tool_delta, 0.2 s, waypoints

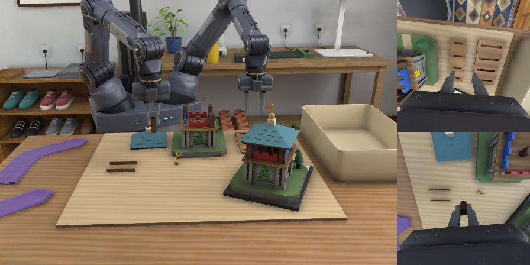R -150 422 1114, -1 100 0, 99 1 11, 15. L 189 448 1283, 0 100 0, 100 0 2, 40. Base. Camera 588, -1 38 92, 100 2 0

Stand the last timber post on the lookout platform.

R531548482500501504485 L500500501500500500500 B500500500
